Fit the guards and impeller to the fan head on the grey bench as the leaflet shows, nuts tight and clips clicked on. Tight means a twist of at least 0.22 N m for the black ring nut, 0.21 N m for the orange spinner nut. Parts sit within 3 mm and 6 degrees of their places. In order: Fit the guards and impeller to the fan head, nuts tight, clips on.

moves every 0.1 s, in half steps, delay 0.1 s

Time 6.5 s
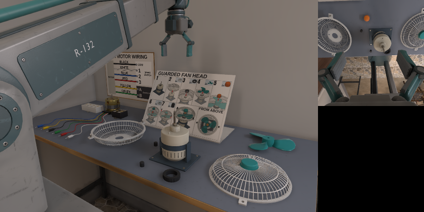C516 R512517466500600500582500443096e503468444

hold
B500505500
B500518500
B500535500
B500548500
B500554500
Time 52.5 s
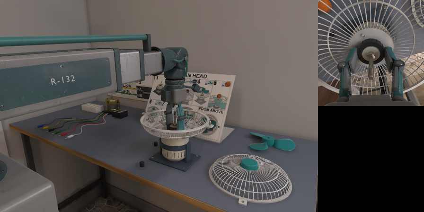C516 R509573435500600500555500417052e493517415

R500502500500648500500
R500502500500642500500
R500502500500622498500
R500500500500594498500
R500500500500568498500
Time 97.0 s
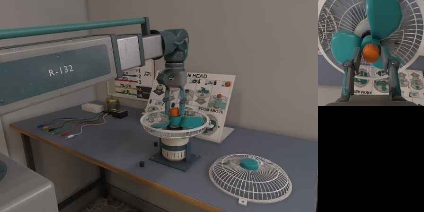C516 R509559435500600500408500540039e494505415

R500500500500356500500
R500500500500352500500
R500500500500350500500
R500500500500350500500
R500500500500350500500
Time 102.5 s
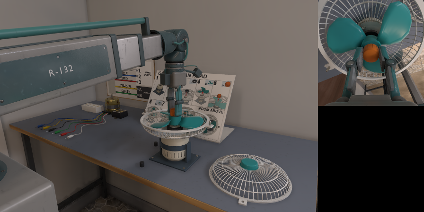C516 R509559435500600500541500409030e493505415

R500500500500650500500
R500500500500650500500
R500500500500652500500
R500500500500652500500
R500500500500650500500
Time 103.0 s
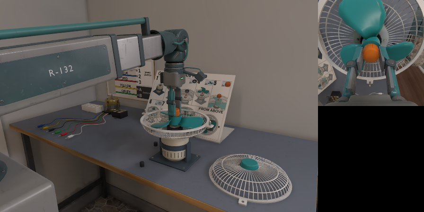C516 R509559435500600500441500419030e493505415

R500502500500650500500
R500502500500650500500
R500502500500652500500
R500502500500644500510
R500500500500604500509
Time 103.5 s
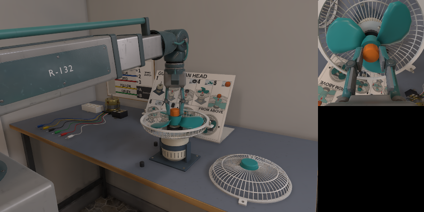C516 R509560435500600500401500511030e493505415

R500500500500558500500
R500500500
R500500500500498500500
R500500500500456500500
R500500500500410500500
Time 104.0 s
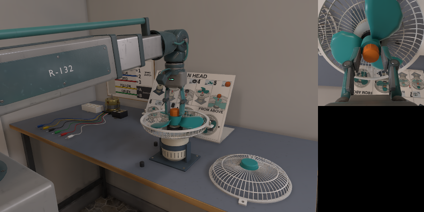C516 R509560435500600500410500543039e493505415

R500500500500374500500
R500500500500358500500
R500500500500352500500
R500500500500352500500
R500500500500350500500
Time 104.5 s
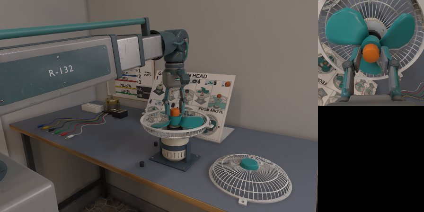C516 R509560435500600500409500459039e493505415

R500500500500352500500
R500500500500350500500
R500500500500352500500
R500500500500352500500
R500500500500352500500
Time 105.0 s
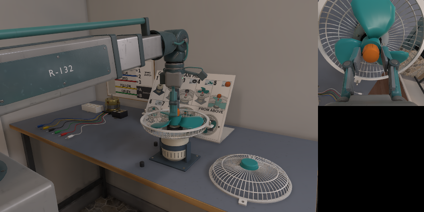C516 R509560435500600500489500401039e493505415

R500500500500350500500
R500500500500350500500
R500500500500350500500
R500500500500360500500
R500500500500398500500
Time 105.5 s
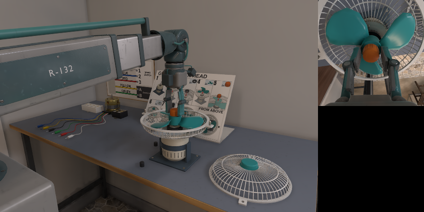C516 R509560435500600500580500440039e493505415

R500500500500442500500
hold
R500500500500494500478
hold
hold
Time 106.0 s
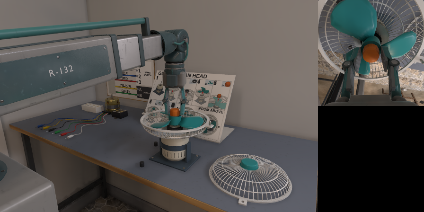C516 R509560435500600500596500471037e494505415

hold
hold
hold
hold
hold
R500500500500546500500
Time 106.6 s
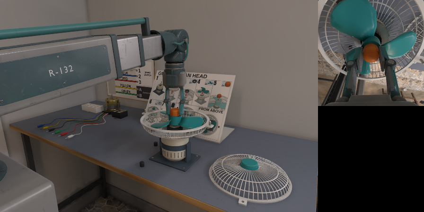C516 R509560435500600500596500471030e494505415

R500500500500594500500
R500500500500632500500
R500500500500646500500
R500500500500650500500
R500500500500650500500
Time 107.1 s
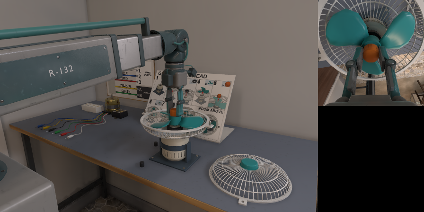C516 R509560435500600500564500423030e493505415

R500500500500650500500
R500500500500648500500
R500500500500634500500
R500500500500614500500
R500500500500588500500
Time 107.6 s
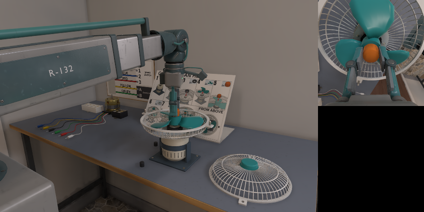C516 R509560435500600500467500406030e493506415

R500500500500566500500
R500500500500550500500
R500500500500542500500
R500500500500538500500
R500500500500538500500
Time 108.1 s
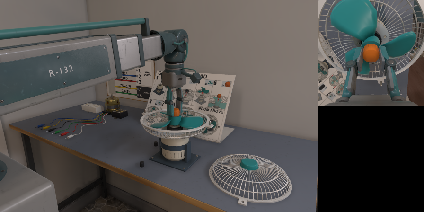C516 R509560435500600500428500430030e493506415

R500500500500538500500
R500500500500538500500
R500500500500536500500
R500500500500536500500
R500500500500536500500
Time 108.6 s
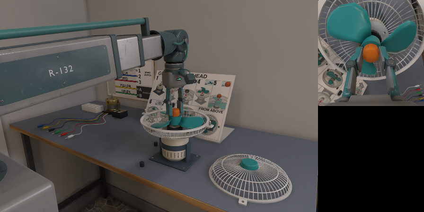C516 R509560435500600500411500454030e493506415

R500500500500538500500
R500500500500538500500
R500500500500538500500
R500500500500538500500
R500500500500538500500
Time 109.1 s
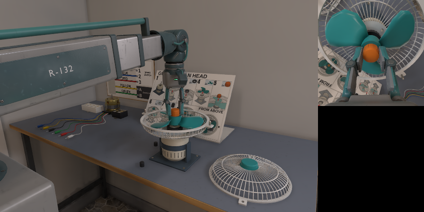C516 R509560435500600500403500475030e493506415

R500500500500538500500
R500500500500538500500
R500500500500530500500
R500500500500524500500
R500500500500518500500
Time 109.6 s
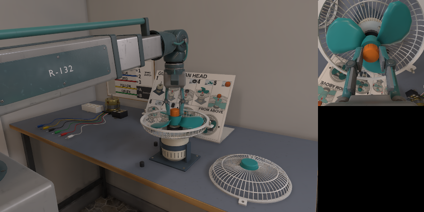C516 R509560435501600500400501503030e493506415

R500500500500516500500
R500500500500516500500
R500500500500514500500
R500500500500514500500
R500500500500514500500
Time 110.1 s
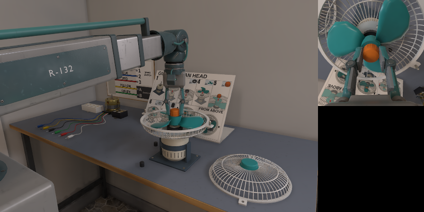C516 R509560435500600500401500513030e493506415

R500500500500514500500
R500500500500514500500
R500500500500514500500
R500500500500516500500
R500500500502522500500
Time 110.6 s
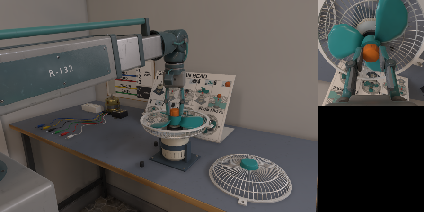C516 R509560435500600500402500521030e493506415

R500500500502528500500
R500500500500524500500
hold
hold
R500500500500504500500
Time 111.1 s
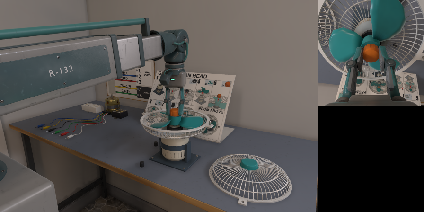C516 R509560435500600500406500534029e493506415

hold
hold
R500500500500502500512
hold
hold
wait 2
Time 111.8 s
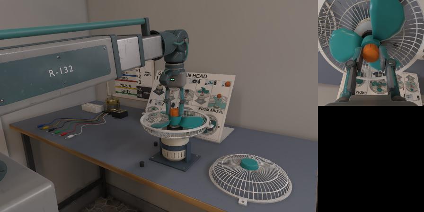C516 R509560435500600500406500535036e493506415

hold
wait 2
R500478500
R503458496
R518446489500496500500
R543454474500490500521
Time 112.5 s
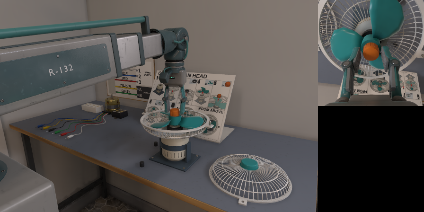C516 R509557435500600500407500536041e493503415

R578476456500474500500
R609496439500456500500
R631514426500438500500
R641522419500426500500
R645530416500418500500
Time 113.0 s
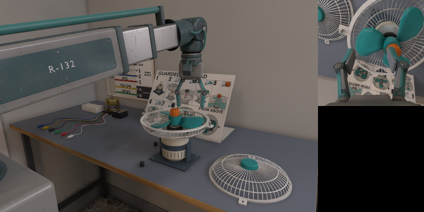C516 R524552426500600500401500516062e507499408

R645532416500414500500
R643538418500412498500
R634546422500414498500
R608562436498424498500
R578576454498436498500
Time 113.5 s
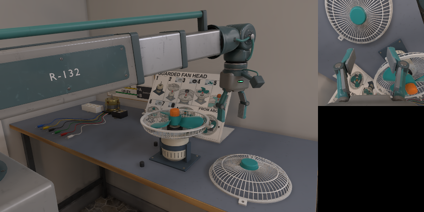C516 R551558411499600501407500464062e533505395

R545598473498446498500
R523610485500454500500
R507602495500466500500
R502580498500480500500
R500546500
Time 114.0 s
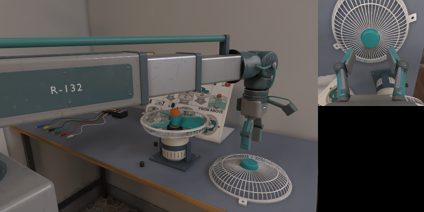C516 R564578403499600500431500427062e542521391

hold
hold
hold
hold
R500520500
R502538500
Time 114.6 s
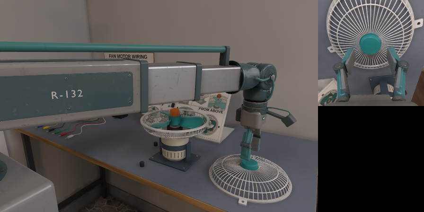C516 R564584403500600500434500425062e542526391

R502548500500498500500
R502542502
R500528500
hold
hold
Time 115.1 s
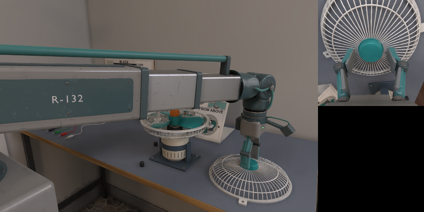C516 R564591403500600500435500424062e542532391

R500502500500500500460
R500500500500500500460
R500500500500500500460
R500500500500500500460
R500500500500500500490
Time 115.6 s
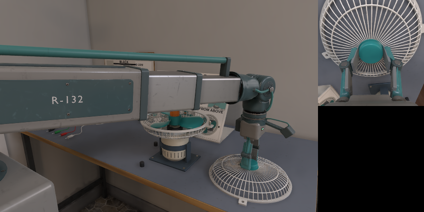C516 R564592403500600500435500424046e542532391

R500500500500500500490
R500500500500500500490
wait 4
R513480494
R525454486500494500500
R533410481500482500500
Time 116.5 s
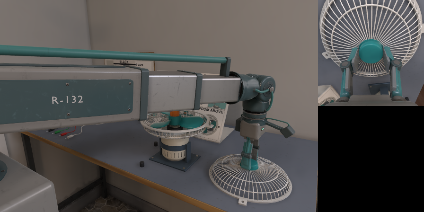C516 R564591403500600500435500424045e543532391

R534370479500468500500
R525342486500454500500
R513328492500444500500
R491326505498436500500
R467330519498430500500
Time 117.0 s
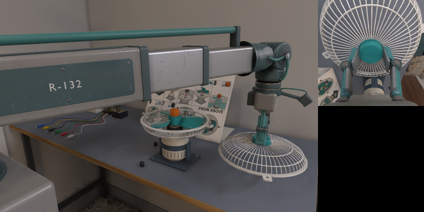C516 R570567400500600500453500412045e548511388

R431354540498426500500
R397386558500424500500
R369428574500424500500
R353460586500424502500
R344484588500426502500
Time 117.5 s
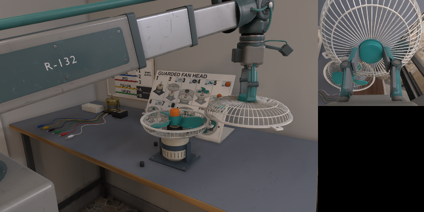C516 R556539408500600500502500400045e535488395

R344494590500428502500
R342502590500432502500
R344510588502438502500
R359526581502448502500
R382542568502458500500
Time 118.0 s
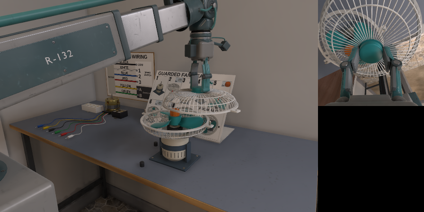C516 R525537426500600499550499413045e507487409

R420554544500472500500
R458554524
R484540510
hold
hold
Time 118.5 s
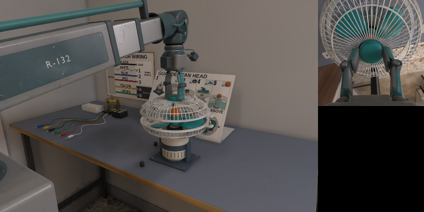C516 R509546435501600499566499425045e493495416

hold
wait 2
R500502498502500500500
R500502498502500502500
R500506498
R502508498
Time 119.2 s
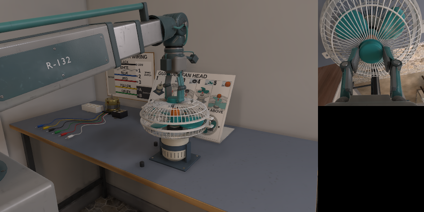C516 R509548435500600500566500425045e493496416

R500512500
R500512500
R500512500
R500512500
R500512500
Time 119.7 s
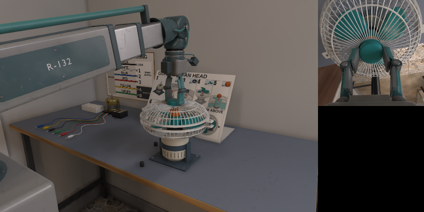C516 R509550435499600500566500425045e494498416

R500512500
R500512500
R500512500
hold
hold
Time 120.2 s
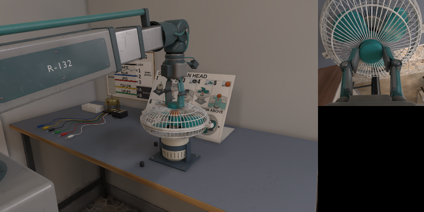C516 R509552435499600500566500425045e494500415

hold
R500502500500500500511
hold
hold
R500500500
hold
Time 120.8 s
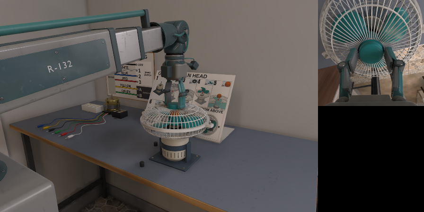C516 R509553435500600499566500425057e494500416

hold
R498476500
R490448500502502498473
R460418498505512495500
R422406494508526489500
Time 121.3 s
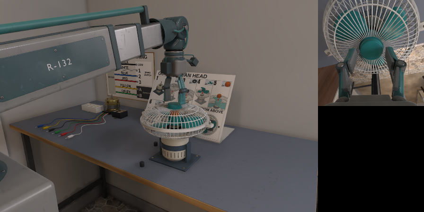C516 R508549435500600500565500424055e493498415

R380420491513540482500
R354442489514550478500
R348468486514554476500
R360488488512552476500
R396510489510546477500
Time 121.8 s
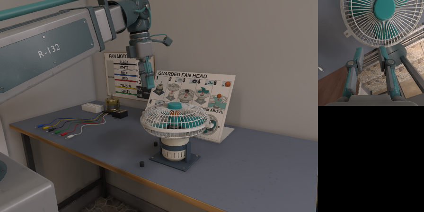C516 R484535433514599506541500409030e468487409

R430534493507540479500
R456572497505542479500
R466608499504550474500
R466640497503558470500
R467658493501562468500
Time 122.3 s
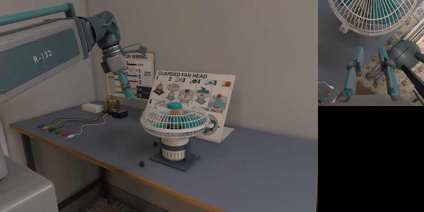C516 R470547432532595503509500400030e446496407

R478666486499562467500
R493668481497560469500
R516660474494554473500
R533644473494544477500
R539612474494530485500
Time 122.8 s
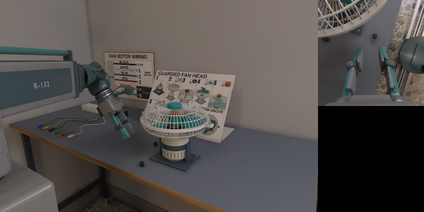C516 R469581429550585483468500405030e435527413

R534578479497518491500
R522544487
hold
hold
hold
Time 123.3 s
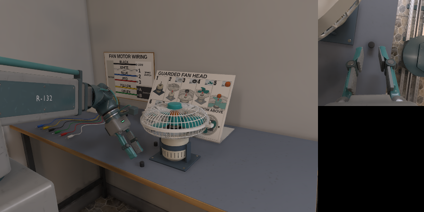C516 R474594425553582476458501409030e439542415

hold
R509516493
R520532489500500502500
R527542486
R524538490
R515526492
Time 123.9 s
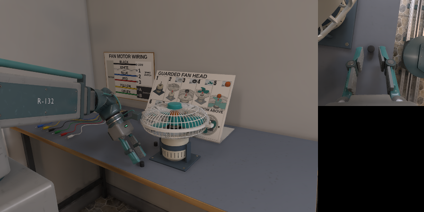C516 R477598424552582476458500409030e441545414

hold
hold
R500500500500500500470
hold
hold
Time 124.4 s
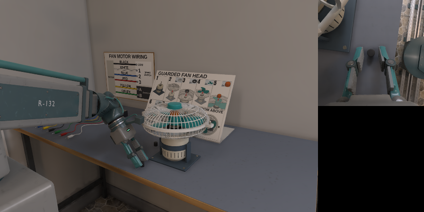C516 R478601423552582476458500409029e443547413

hold
hold
hold
hold
hold
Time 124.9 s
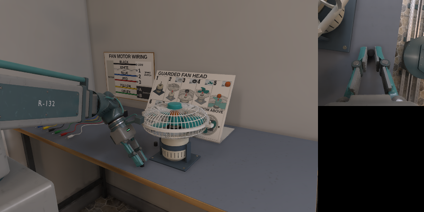C516 R478601423552582476458500409014e443547414

R491482507
R479462517
R462432536500506500500
R451410555500514500500
R448392571500522500500
R452382581500526500500
